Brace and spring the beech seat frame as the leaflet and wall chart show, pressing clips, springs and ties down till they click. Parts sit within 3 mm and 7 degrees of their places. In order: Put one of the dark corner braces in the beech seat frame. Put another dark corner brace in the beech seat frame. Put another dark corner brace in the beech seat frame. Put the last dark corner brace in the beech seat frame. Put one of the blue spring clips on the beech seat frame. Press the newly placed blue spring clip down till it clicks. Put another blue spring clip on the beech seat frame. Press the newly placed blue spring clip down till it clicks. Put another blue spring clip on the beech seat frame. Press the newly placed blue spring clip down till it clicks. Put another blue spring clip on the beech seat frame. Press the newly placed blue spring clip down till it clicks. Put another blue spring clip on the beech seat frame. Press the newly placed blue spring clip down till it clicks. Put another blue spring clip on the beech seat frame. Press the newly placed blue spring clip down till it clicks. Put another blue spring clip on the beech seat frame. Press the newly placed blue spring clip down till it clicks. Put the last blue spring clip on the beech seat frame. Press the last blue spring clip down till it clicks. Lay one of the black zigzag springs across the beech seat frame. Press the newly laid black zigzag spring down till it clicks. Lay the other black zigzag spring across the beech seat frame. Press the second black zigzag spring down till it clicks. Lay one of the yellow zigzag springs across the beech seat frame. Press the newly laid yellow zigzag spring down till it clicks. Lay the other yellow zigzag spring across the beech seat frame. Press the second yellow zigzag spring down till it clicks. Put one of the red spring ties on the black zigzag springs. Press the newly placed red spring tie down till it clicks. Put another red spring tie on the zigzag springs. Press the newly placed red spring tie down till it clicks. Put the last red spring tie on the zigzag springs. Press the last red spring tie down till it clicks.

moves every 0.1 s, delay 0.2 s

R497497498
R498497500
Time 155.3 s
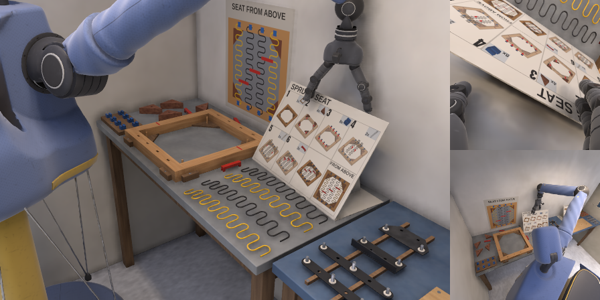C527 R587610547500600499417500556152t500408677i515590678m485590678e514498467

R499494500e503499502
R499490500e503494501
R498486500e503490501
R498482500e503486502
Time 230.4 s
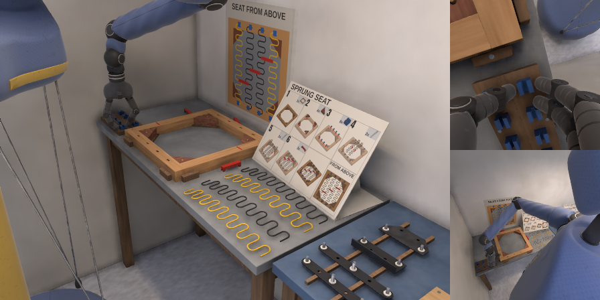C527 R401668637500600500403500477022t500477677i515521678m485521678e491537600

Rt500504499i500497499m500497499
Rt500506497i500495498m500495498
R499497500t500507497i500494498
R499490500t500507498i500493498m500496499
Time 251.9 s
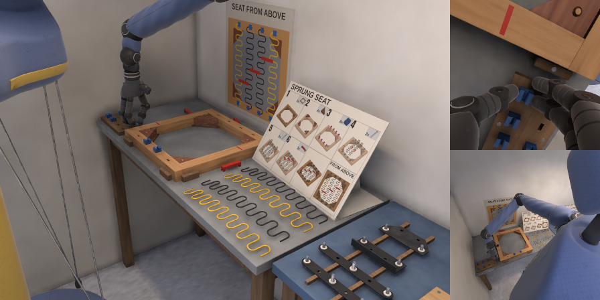C527 R414668642500600500442500418018t500479677i515519678m485520678e497531596

R499497500t500507497i500495498m500494498
R499489500t500506498e501492501
R500479499e504484500
R504467498i500498500m500493498e510478495
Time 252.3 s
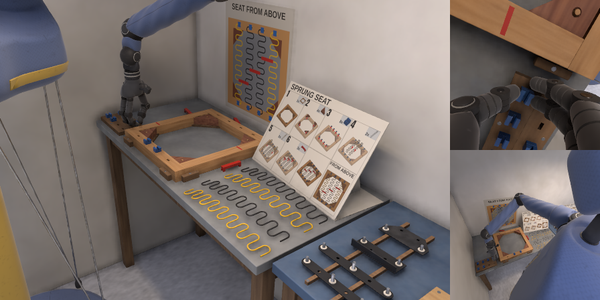C527 R414666642500600500442500418013t500482675i515515676m485519678e497529596

R512461495e516473489
R529467491e526473477
R545479486e534480464
R555490483e536485457
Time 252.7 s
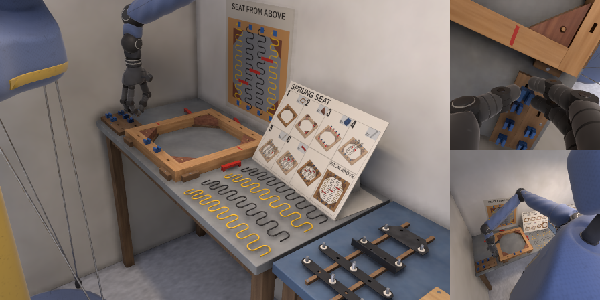C527 R421652640500600500442500418012t500482675i515513676m485519678e504518591

R560496482
R560499482
R560498483
R561498482e527490451
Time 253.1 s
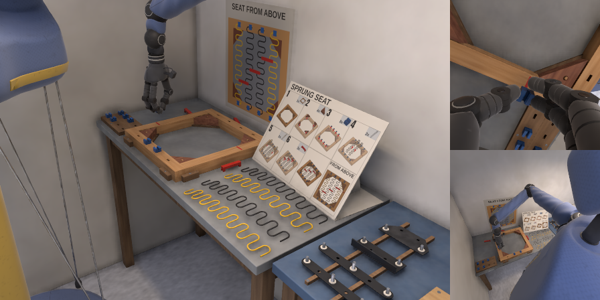C527 R446650633499600500442500418012t500482675i515513676m485519678e519513572

R561499481500499499500e524490452
R560499481e521492453
R560499482e518493455
R561498483e516492456
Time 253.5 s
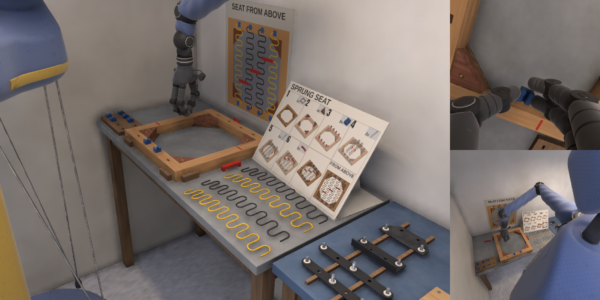C527 R473650624500600500443500418012t500482675i515513676m485519678e529509551

R560499482e514496456
R560498482e511497460
R561498482e509496462
R560499482e507497467
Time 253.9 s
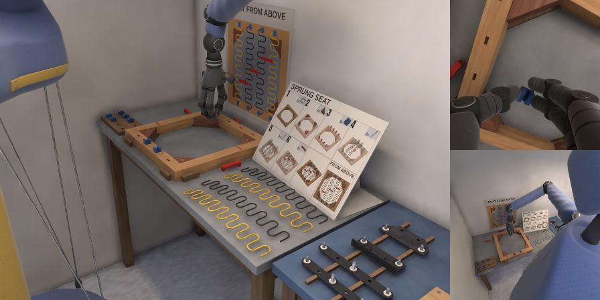C527 R496650617500600500443500418012t500482675i515513676m485519678e534507536

R558499482e505496471
R550503484e504502479
R538508489e501504487
R522515493e501509496
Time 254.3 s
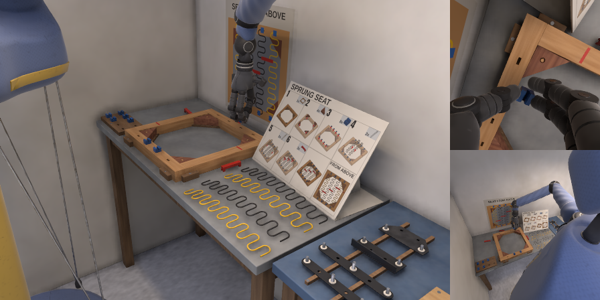C527 R522650610499600500443499418012t500482675i515513676m485519678e537504522

R508517497e499510504
R500512499
hold
hold
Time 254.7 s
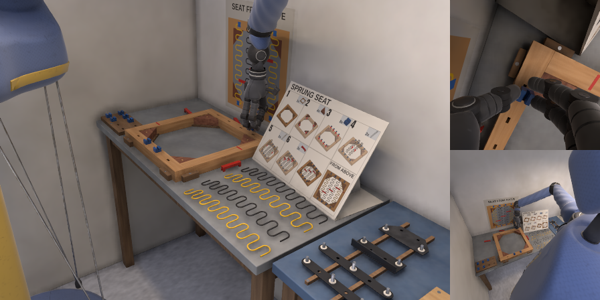C527 R531657607500600500443499418012t500482675i515513676m485519678e537507519

R499498499501500499500
hold
hold
hold
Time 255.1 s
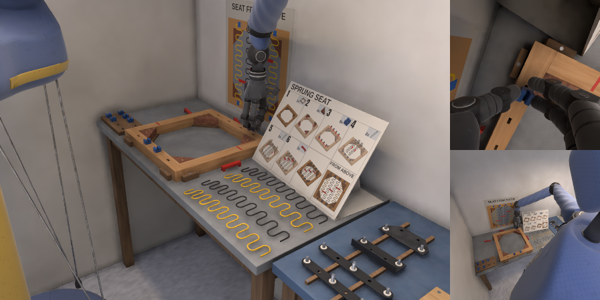C527 R531657607500600500443500418012t500482675i515513676m485519678e537507518

hold
R498498500m500492498
R498498500
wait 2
R498500500
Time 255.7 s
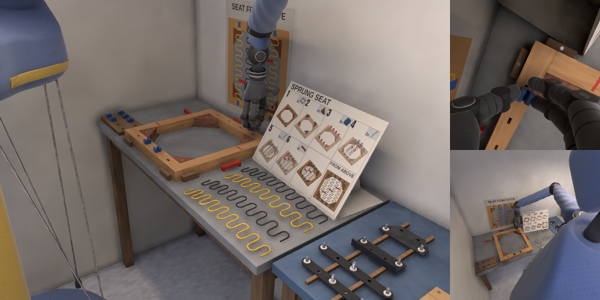C527 R531657607501600500443501418012t500482675i515513676m485519678e537507519

R498502500500498500500
R499503500500496500500
R499504499500496500500
R499504499
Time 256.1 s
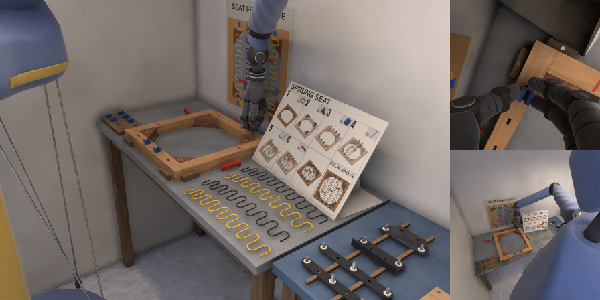C527 R531658607500600500445500417012t500482675i515513676m485519678e537508519

R499504500
R499504500
R498503500
hold
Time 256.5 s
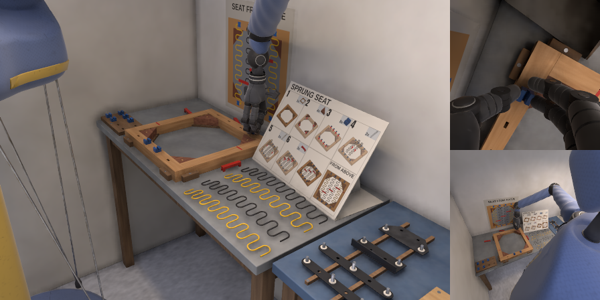C527 R531661607500600500447500415012t500482675i515513676m485519678e537509520

hold
Ri500499500m500491497
hold
Rt500503499m500495498
Rt500501500i500501500m500499500
Rt500499500i500502500m500501500
Rt500497500i500504500m500503500
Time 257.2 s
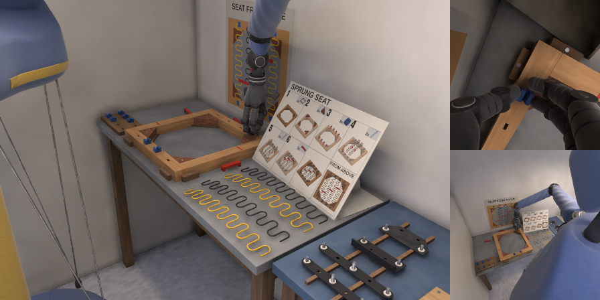C527 R531662607500600500447500415012t500482676i515512676m485519678e537510520

Rt500496500i500505500m500504500
Rt500494500i500508501m500505500
Ri500508501
Ri500507501
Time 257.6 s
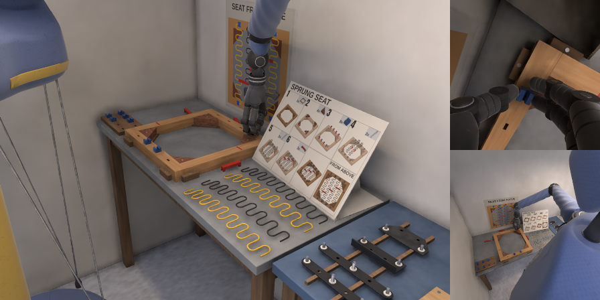C527 R531662607500600500447500415019t500478676i515517676m485523678e537510520

Rt500498501
hold
R499496500
R499488500i500501501
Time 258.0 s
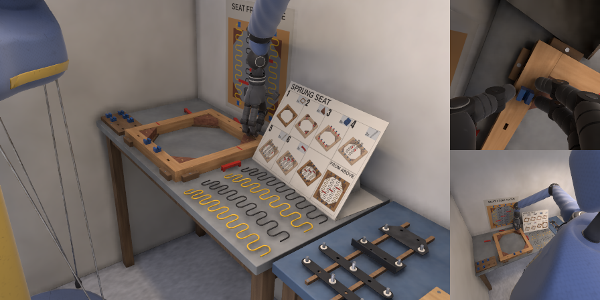C527 R531662607500600500447500415029t500474676i515524677m485526678e537510520

R497483499500502500500
R494485498499508501500
R490491496498516502500
R485496495497525503500e500505501
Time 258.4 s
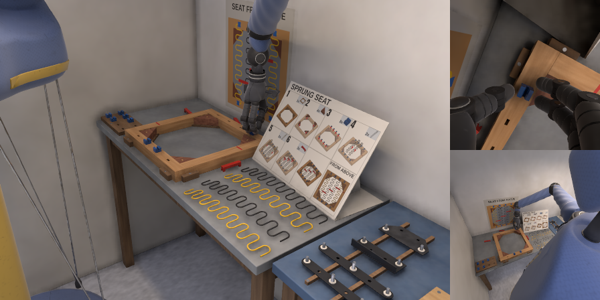C527 R531657607500600500445500417030t500473677i515526678m485526678e537508518

R484499494496527504500
R489501496497518503500
R494503498499509501500
R497505499
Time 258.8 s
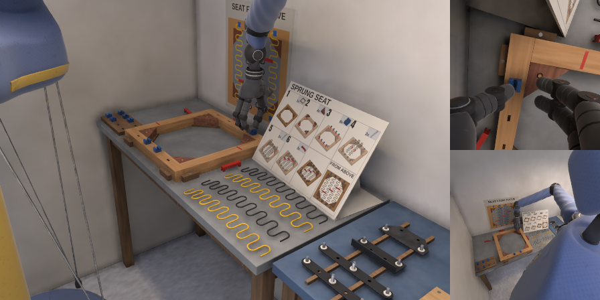C527 R526656605496600497422495437030t500473677i515526678m485526678e537509518

R498505500
R499505500
R499506500
R498507499t500497501
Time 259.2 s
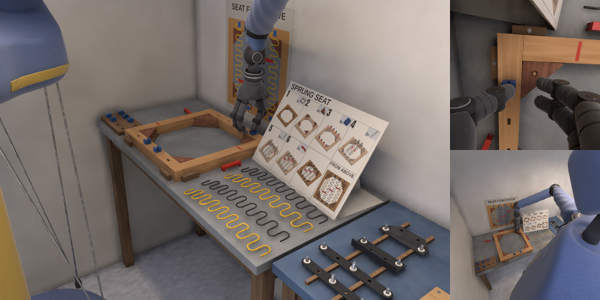C527 R524659604494600497417494444028t500475676i515526678m485526678e537511518

R498508499t500495501
hold
R498504499t500493503
R498496499t500492503
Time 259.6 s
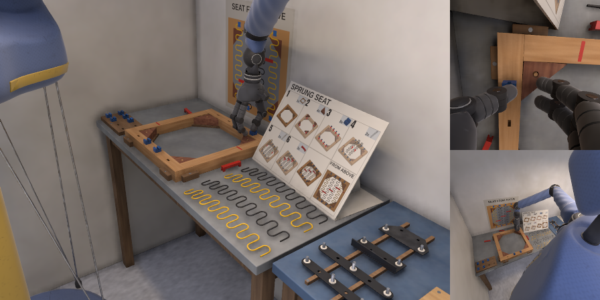C527 R525660605496600497417495444026t500477675i515526678m485526678e537512518

R498492499t500491504
R499493500t500492503
Rt500493502
R499497500
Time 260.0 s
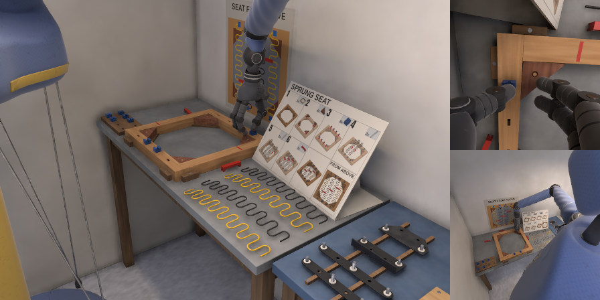C527 R524659604495600497417494444029t500474676i515526678m485526678e537511518

hold
R499494500t500502499i500498499m500498499
R497485500t500509498i500496499m500496499
R492478502500499500500t500512496i500494498m500494498
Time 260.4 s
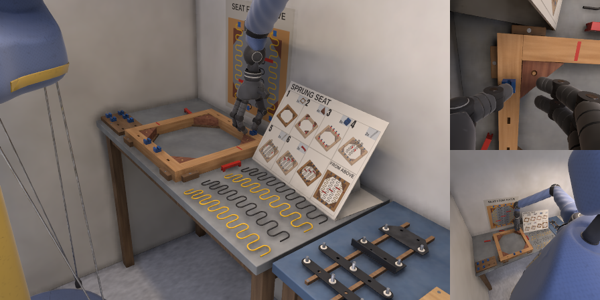C527 R524658604494600497418494444034t500469678i515526678m485526678e537511518

R480479507500498500500t500502499i500499500m500499500
R465484513500497499500t500498501i500501501m500501501
R451492519500496499500e496501526
R442497523500495500500e493502536
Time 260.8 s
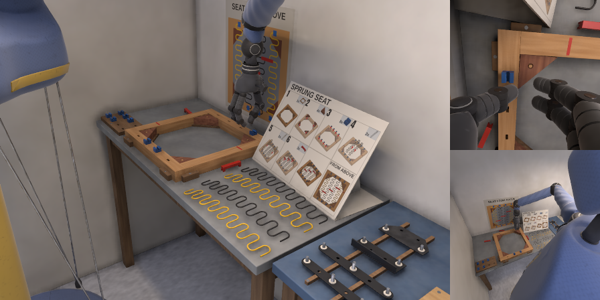C527 R519650607495600497419494442022t500478675i515522677m485522677e537508519

R440499524500495500500e492504538
R439499524501495499500e490505541
R438500522501495499500e488509542
R439496524501495500500e486507543
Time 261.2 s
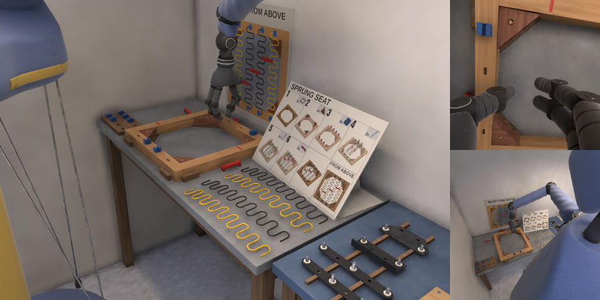C527 R498649616496600497422495437026t500475677i515523678m485523678e535508531

R439499523501494500500e483507546
R439499523501494500500
R438499524501495500500
R439499523500495499500
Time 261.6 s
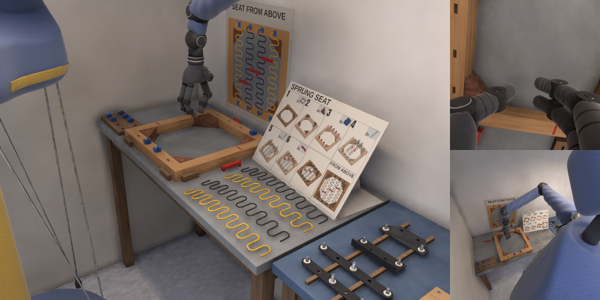C527 R472649626497600498428497431026t500475677i515523678m485523678e529511551

R438499523500494499500e471506551
R438498524501495500500e468507549
R439498524501495500500e467507546
R439499523501495499500e464507546
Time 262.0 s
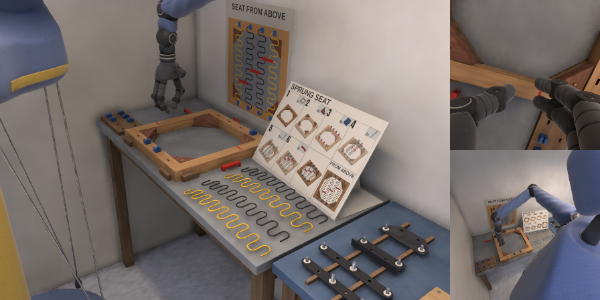C527 R446649637499600498434498425026t500475677i515523678m485523678e517514574

R440500523501495499500
R444505521501495499500
R457516516501496500500
R471524510501497500500
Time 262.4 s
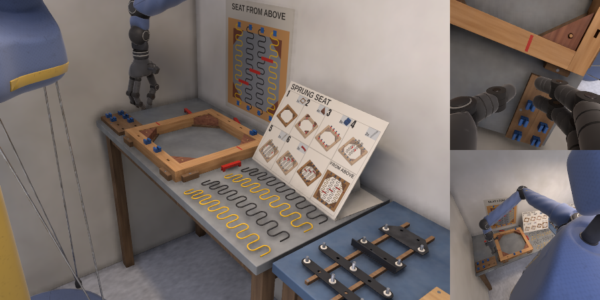C527 R417649649500600500440499420026t500475677i515523678m485523678e497518599

R487525504
R495519501
R499509499
hold
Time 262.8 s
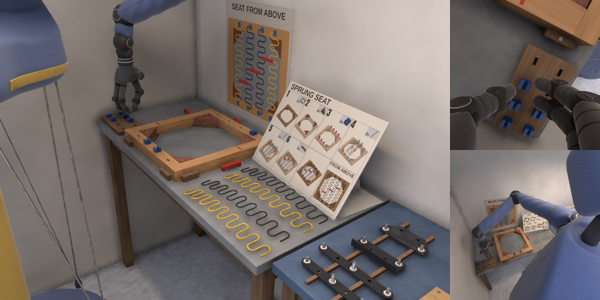C527 R407659653500600500443500418026t500475677i515523678m485523678e490526604

R499499500
Re499498501
hold
hold
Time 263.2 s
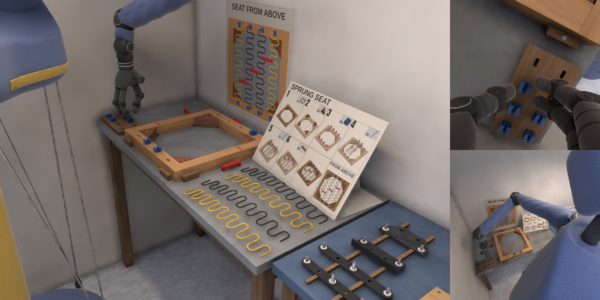C527 R407661653500600500443500418026t500475677i515523678m485523678e490527604

hold
hold
hold
hold
R499504499
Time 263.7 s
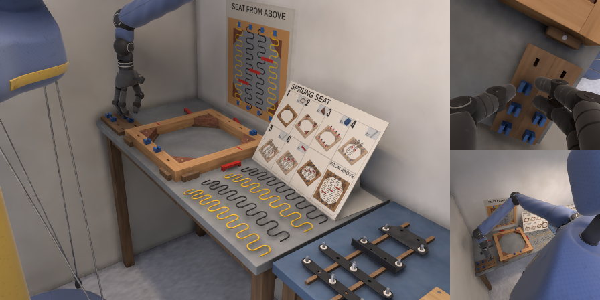C527 R407661653500600500443500418026t500475677i515523678m485523678e489526604

R500510500500501500500
R500512500
R499511500
R498511499
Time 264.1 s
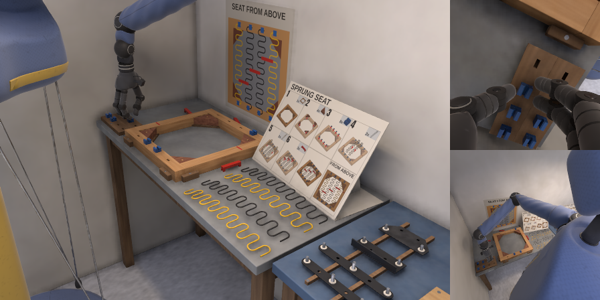C527 R407664653500600500442500418026t500475677i515523678m485523678e489529604

R498509499
R499504500500500500500
R499501500
hold
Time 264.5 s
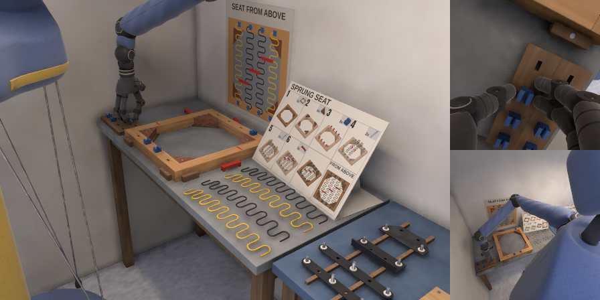C527 R407668653500600500442500418026t500475677i515523678m485523678e488531604

hold
R499499500t500505500i500495500m500495500
R499497500
Rt500505500i500495500m500495500
Rt500502499i500498499m500498499
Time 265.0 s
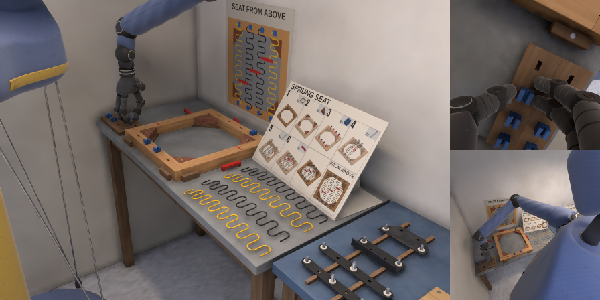C527 R407668653500600500442500418021t500477677i515521678m485521678e488531604

Rt500505498i500497499m500496498
Rt500507497i500495498m500494498
R499497499m500494498
R499490499t500506498m500493498
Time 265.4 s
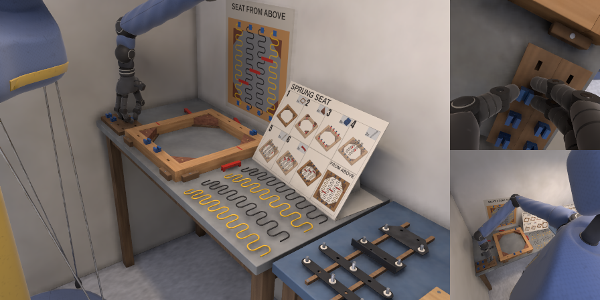C527 R407668653500600500442500418014t500481676i515516677m485519678e489531604

R499481500
R504469499
R511462496i500499500m500492498e514474493
R527467492e524472483
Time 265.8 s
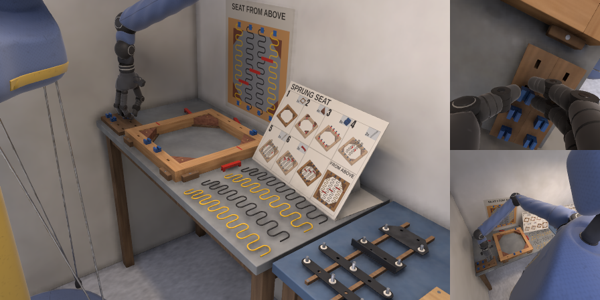C527 R408660653500600500442500418012t500482676i515514676m485519678e491526603

R541478488
R553489486
R558496485
R560499485e534491459
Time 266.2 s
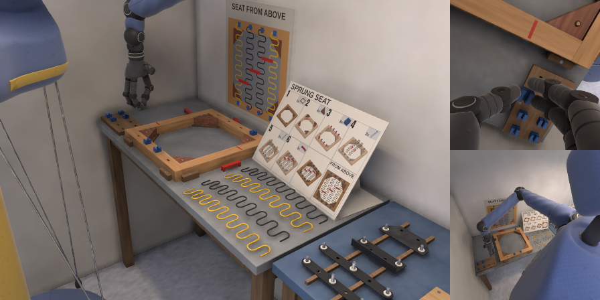C527 R424650648500600501442500418011t500482676i515513676m485519678e503517592

R559500485e531492459
R558499485e529492458
R558498485e526492459
R559498484e524492459
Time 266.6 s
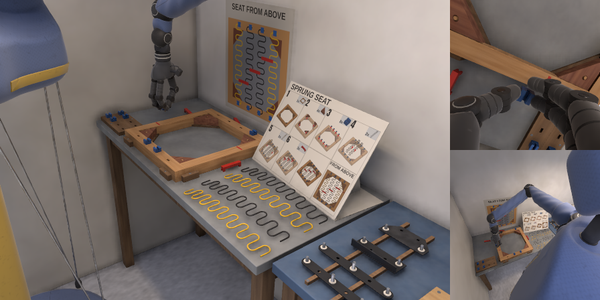C527 R451650641499600500442500418011t500482676i515513676m485519678e517513574

R558499484m500491497
R558498485
R559498485500500499500
R559498484e514493466
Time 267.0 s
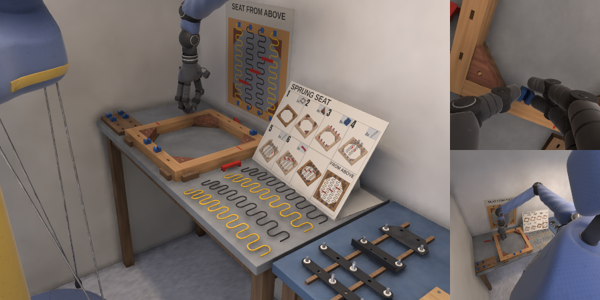C527 R477650634499600500442500418011t500482676i515513676m485519678e527509556

R558499484
R558498485
R557499485
R548504487e506501481
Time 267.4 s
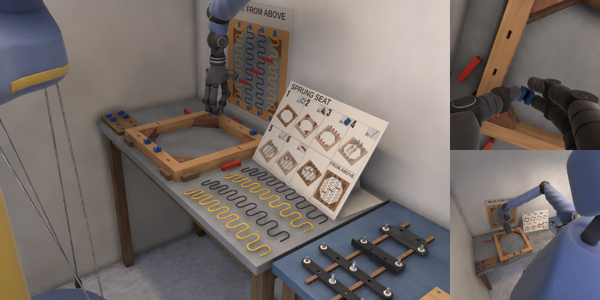C527 R500650628500600500442500418011t500482676i515513676m485519678e531507544

R536510490e503504489
R520514495e500507498
R508516498e499511502
R501510500
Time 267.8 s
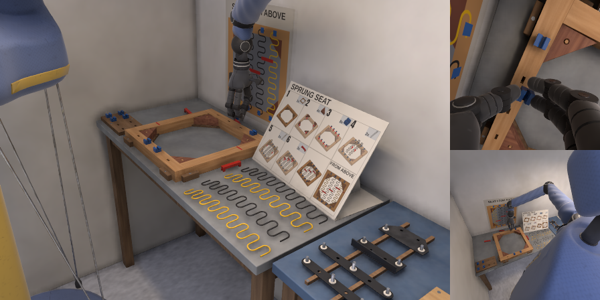C527 R519655623499600500443499418011t500482676i515513676m485519678e534508534

hold
hold
R498498499
hold
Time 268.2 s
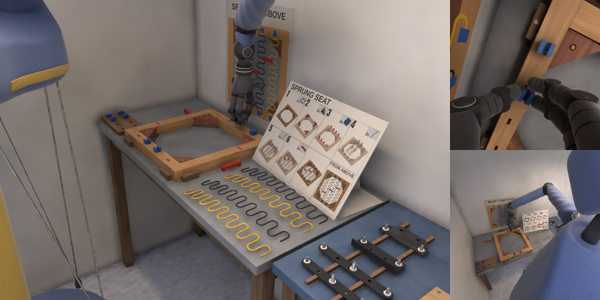C527 R520658623500600500442500418011t500482676i515513676m485519678e534509535

hold
R498499501
hold
hold
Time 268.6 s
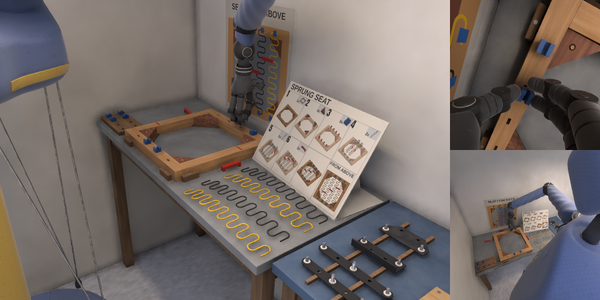C527 R520658623500600500442500418011t500482676i515513676m485519678e534509535

hold
R499499500500498500500
R499501500500496500500
R500503500500495500500t500504499m500490496
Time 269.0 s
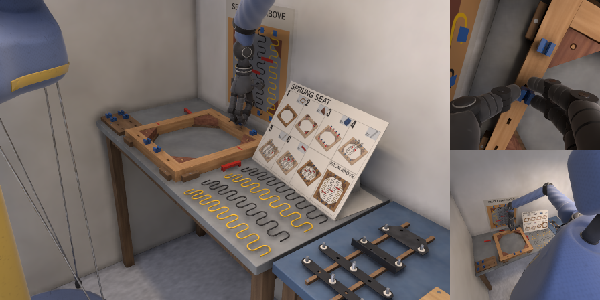C527 R520658623500600500443500418011t500482676i515513676m485519678e534510535

R500504500500496500500
R499504500
R499504500
R499503499
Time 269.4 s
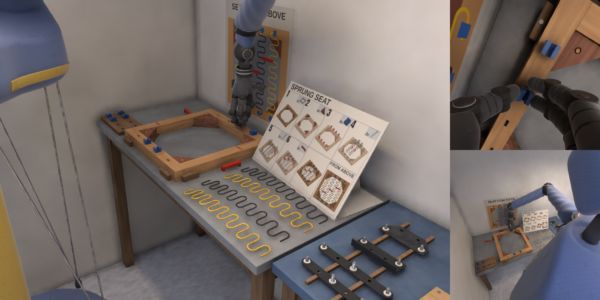C527 R520660623500600500448500415012t500481676i515513676m485518678e534510536

R498501499
hold
hold
Rm500492498
